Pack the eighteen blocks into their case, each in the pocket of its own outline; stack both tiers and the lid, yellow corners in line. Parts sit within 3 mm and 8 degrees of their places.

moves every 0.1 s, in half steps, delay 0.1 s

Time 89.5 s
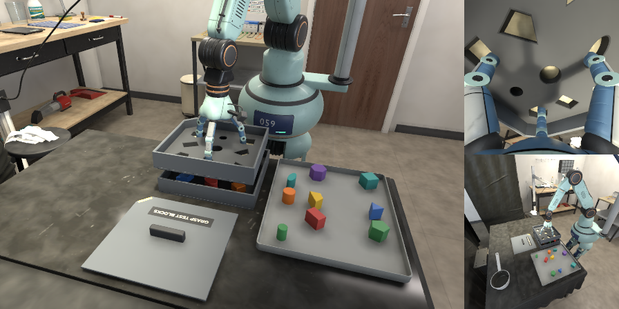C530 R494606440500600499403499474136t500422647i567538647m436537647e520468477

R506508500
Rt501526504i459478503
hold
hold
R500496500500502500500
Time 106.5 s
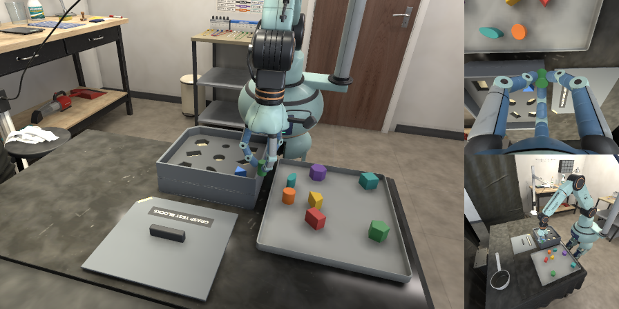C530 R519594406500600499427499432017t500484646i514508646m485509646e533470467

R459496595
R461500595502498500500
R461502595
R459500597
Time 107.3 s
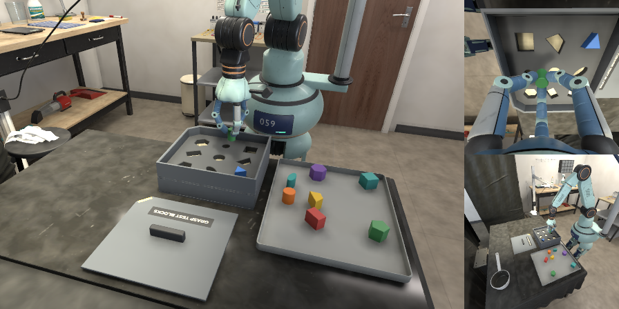C530 R503595445501600498428499430017t500484646i514508646m485509646e529460486

R481544541
R491534520
R496520507
hold
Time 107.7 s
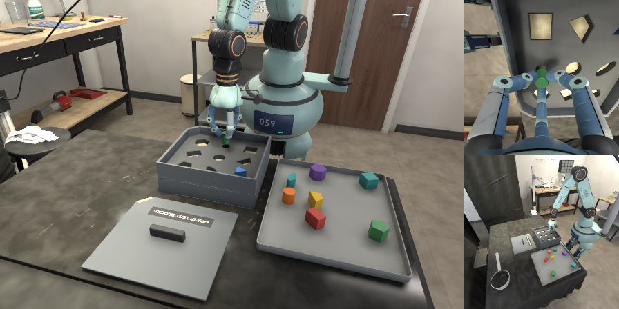C530 R500603452501600499428500430017t500484646i514508646m485509646e524462484

hold
hold
R502502499
R504506499502500499500
R502508499
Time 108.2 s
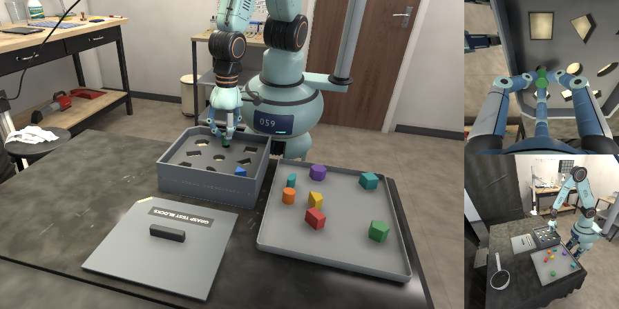C530 R500603452500600499428500430017t500484646i514508646m485509646e524462483

R500510498
R500510500
R500510500
R500510500
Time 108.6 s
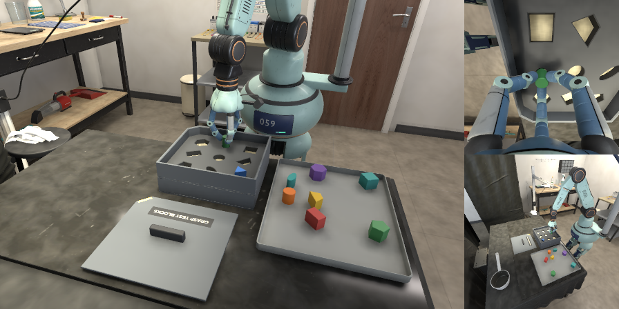C530 R500606452501600500428501430017t500484646i514508646m485509646e522464481

R500510500
R500510500
R500510500
R500506500
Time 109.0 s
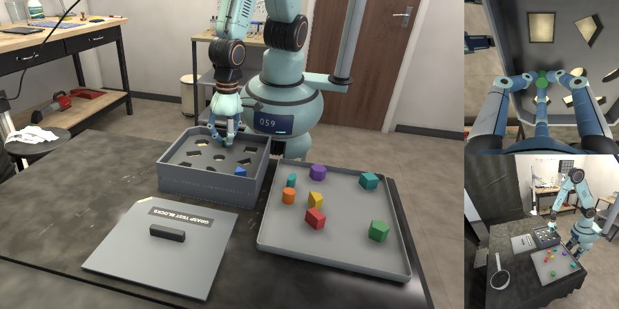C530 R500608452501600500428501431017t500484646i514508646m485509646e522465480

R500502500
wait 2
R500502500t500505498i494497497m506497497
Rt500499500i499500500m501500500
R500500500t500498500i502501500m498501500
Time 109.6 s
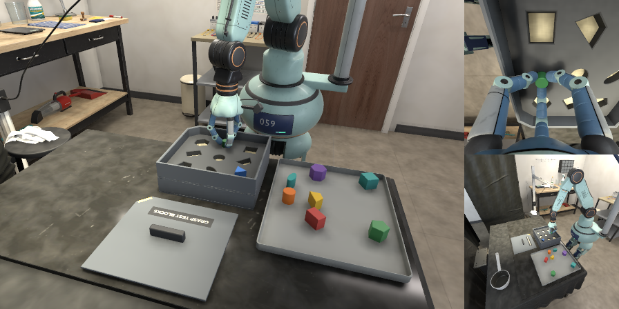C530 R500609452501600500428501431017t500484646i514509646m485509646e521466479

R500494500t500496500i503502500m496502500
R500484500t500491500i508504500m492504500
R500472500t500491500
R502462499t500494500m496502500
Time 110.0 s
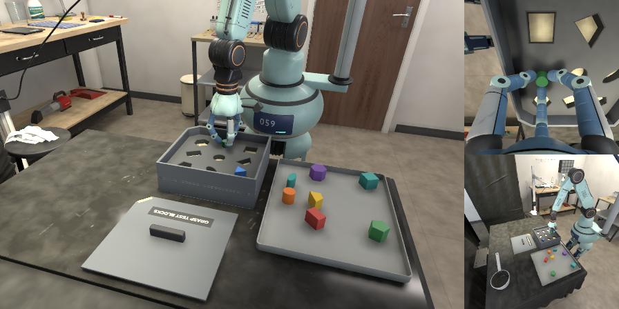C530 R500607452501600500428501430026t500479647i518511646m481511646e522465480

R508456494
R523470475
R541488455500502500500
R558498434
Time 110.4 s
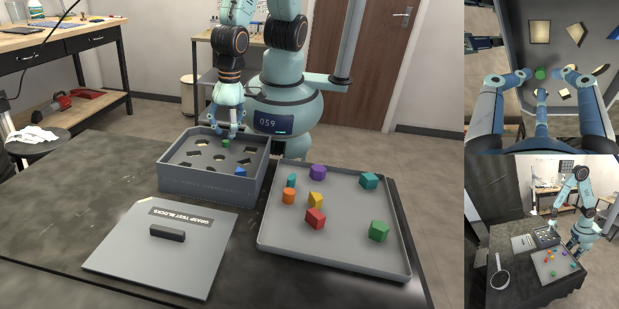C530 R502599450501600500428501431037t500473647i523513647m477513646e527461485

R569500423
R577500418500502500500
R577500418
R576500420
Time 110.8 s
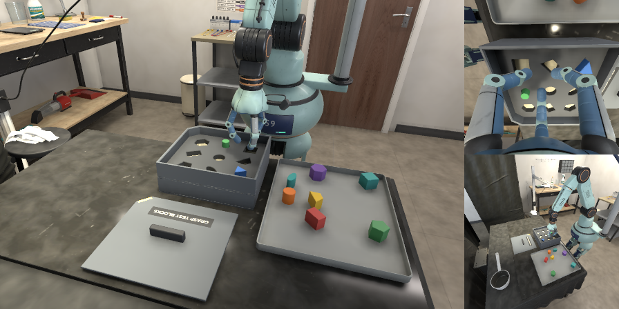C530 R517599434500600501427500432037t500473647i523513647m477513646e532463478

R576506420498502500500
R571522423
R563538430
R549556445
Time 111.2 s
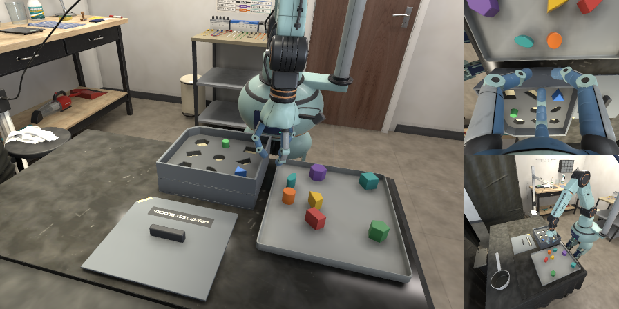C530 R533601417499600501426500432037t500473647i523513647m477513646e539469468

R532564465
R514550485
R503532497
R500516500
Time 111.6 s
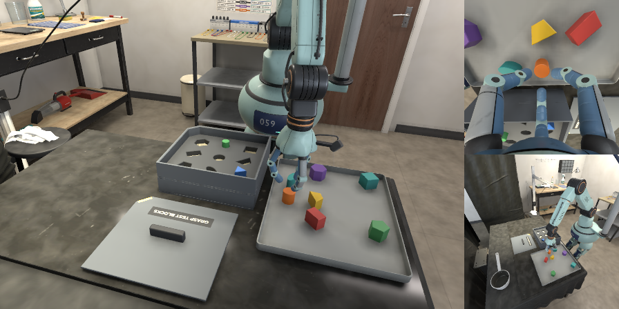C530 R541613408499600501426500432037t500473647i523513647m477513646e542478458

hold
hold
R500516500500502500500
R500530500
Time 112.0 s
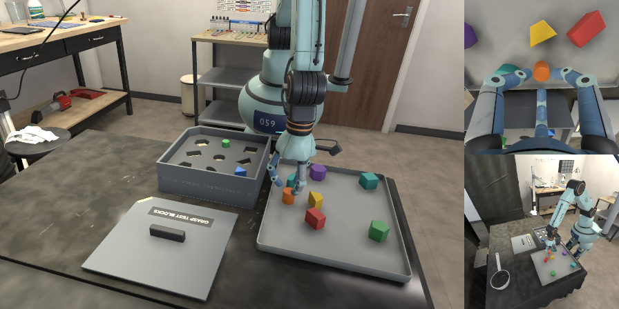C530 R541615408500600500426500432037t500473647i523513647m477513646e542480456

R500528500
R500518500
R500510500
hold
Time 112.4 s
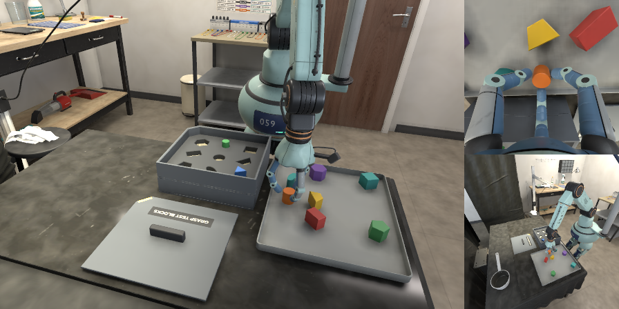C530 R541620408500600500426500433037t500473647i523513647m477513646e542483453

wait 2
Rt500505500i495498500m504498500
hold
Rt500505500i495497500
Rt500505500i496497500m504498500
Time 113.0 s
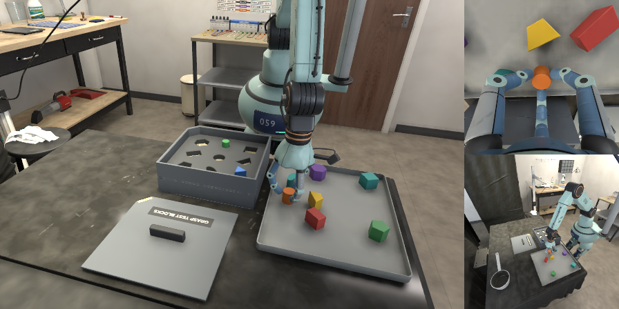C530 R541621408500600500426500433031t500477647i520512647m480512646e542483453

Rt500502499i497498498m502499499
Rt500506497i492495496m507496497
Rt500509495i488493493m511493494
Rt500510496i487492494m512493494
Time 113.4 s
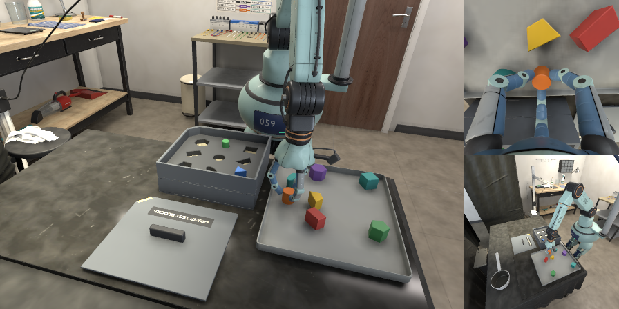C530 R541621408500600500426500433028t500478646i519511646m481511646e542483453

R500494500
R500482500i488493495
R500464500
R500446500
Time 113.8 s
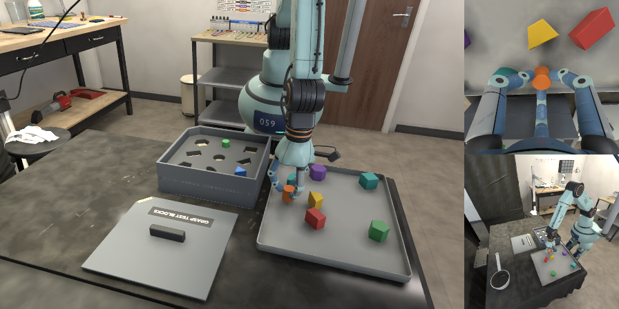C530 R541617408500600500426500433027t500479646i518511646m481511646e542481455

R492432506
R478428513t500507497i490494495m510495496
R459432523t500506498i491494496m509496497
R442438535t500507497i490494495m510495496
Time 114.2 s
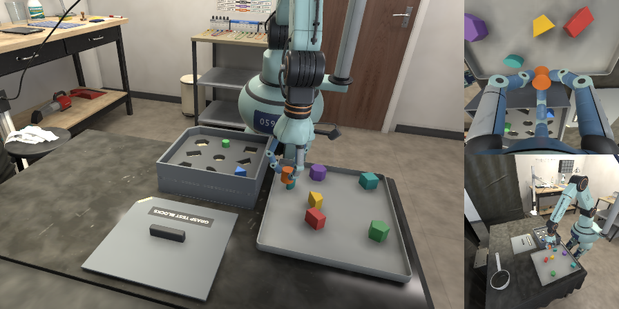C530 R536602411500600500426500433027t500479646i518511646m481511646e540471466

R429450544500498500500t500508497i489493495m511494495
R420466548t500509496i488493494m512494494
R415482550502498500500
R410492553
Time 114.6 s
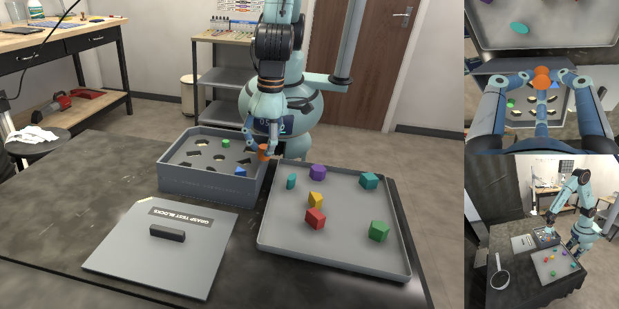C530 R522594420500600499426500432027t500479646i518511646m481511646e536465474

R410502553500498502500
R412510552500498502500
R424524547
R439540536501498502500
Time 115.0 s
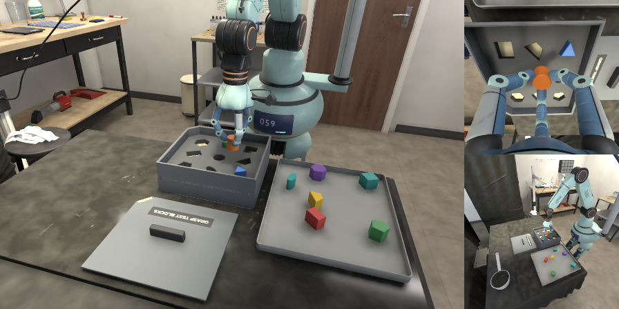C530 R501596432501600499427500431027t500479646i518511646m482511646e526464479

R461544523
R483534510
R495520503
R500508502500500500500t500506498i492495496m507496497
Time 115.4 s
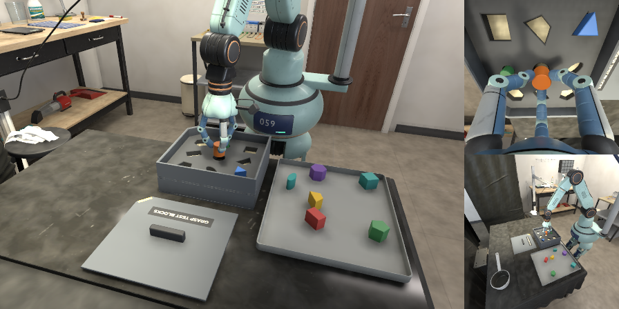C530 R495603435500600499428500431027t500479646i518511646m482511646e522467476

hold
hold
Rm508496497
R500502500
R498506500500500498500
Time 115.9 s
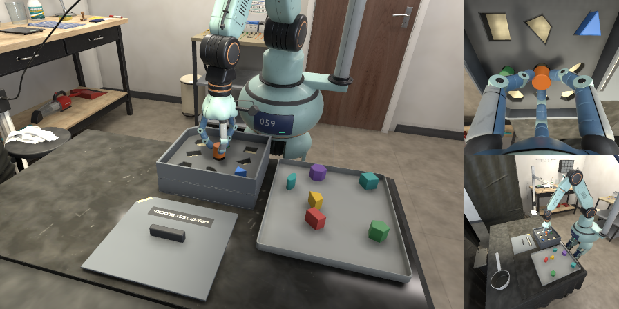C530 R495603436500600499428500431027t500479646i519511646m481511646e522468476

R498510500501500496500
R500512500
R500512500
R500512500
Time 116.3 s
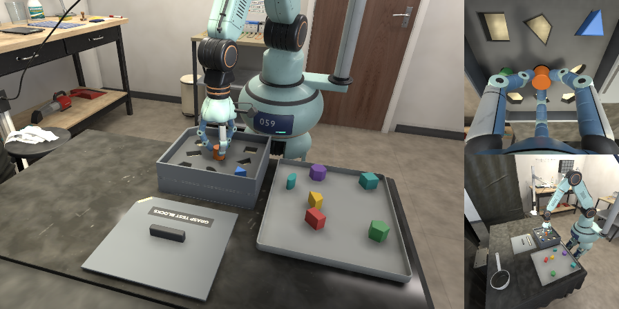C530 R495605436502600500428501431027t500479646i519511646m481511646e520469474

R500512500
R500512500
R500510500
hold
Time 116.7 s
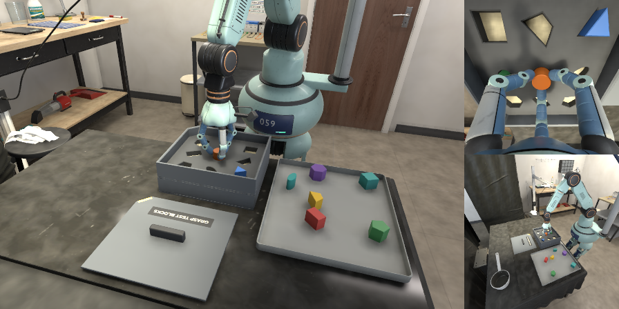C530 R495608436502600500428501431027t500479646i519511646m481511646e519471473

hold
R500500500t500506498i493496497m507496497
R500502500t500503499i497498499m503498499
Rt500499500i501500500m499500500
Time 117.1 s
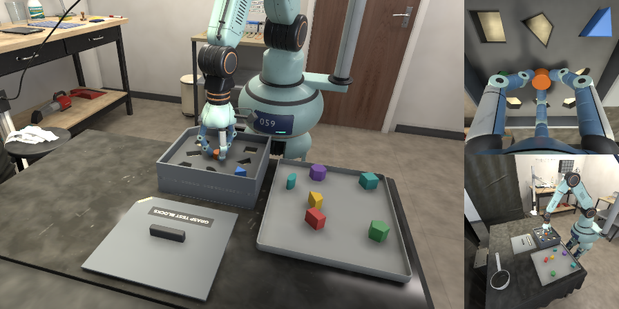C530 R495609436502600500428501431027t500479646i519511646m481511646e519471472

R500496500t500497500i502501500m498501500
R500486500t500495500i504502500m496502500
R500472500t500491500i508505500m492505500
R504460501t500493500i507504500m494504500
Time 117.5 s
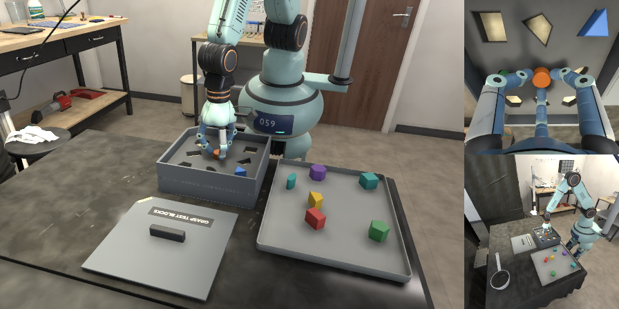C530 R495607436502600500428501431034t500474647i522513647m478512646e520470473

R510456501
R533470498500498500500
R559488495500496500500
R585498491500496500500
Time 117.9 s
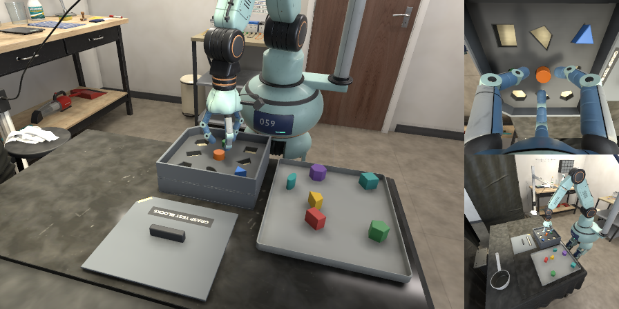C530 R500599435501600499429501430047t500469647i528516647m473516646e524465478

R603500491502494500500
R612500491500494500500
R612500491500494498500
R610500491500494498500
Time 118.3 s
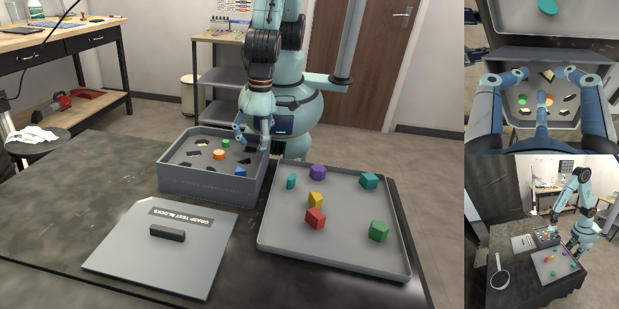C530 R526599433500600500432500427047t500469647i528516647m473516646e536462478

R612500491499494498500
R610500491499494498500
R610500491500494498500
R612500491500494498500
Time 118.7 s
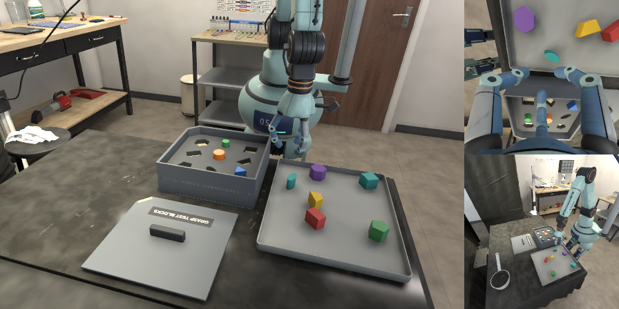C530 R547599432500600500435500424047t500469647i528516647m473516646e543462478

R614500492500494498500
R610504491500494498500
R610512491500494498500
R608526490499494498500
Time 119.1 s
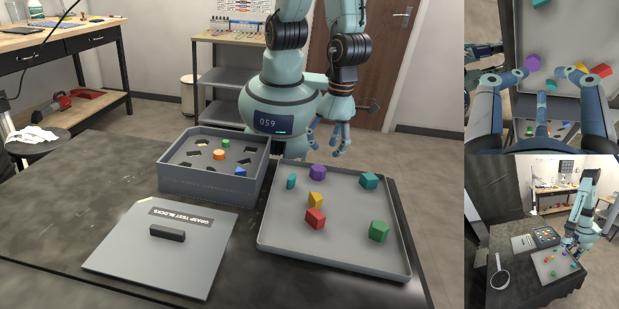C530 R574600430500600501439500421047t500469647i528516647m473516646e556465474

R603540491499494498500
R597554492500494498500
R587558491
R566548494500498500500
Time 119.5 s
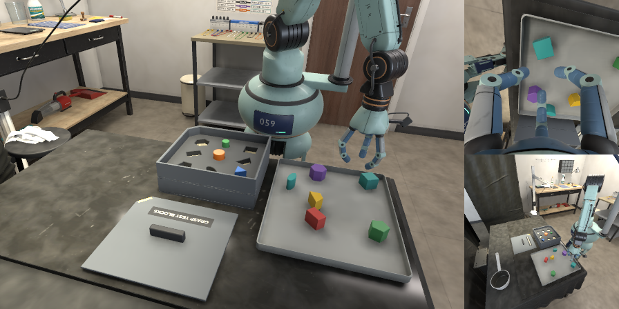C530 R593609428500600501442500418047t500469647i528516647m473516646e566471468

R542532496498498500500
R519516497499498498500
R504506499
hold
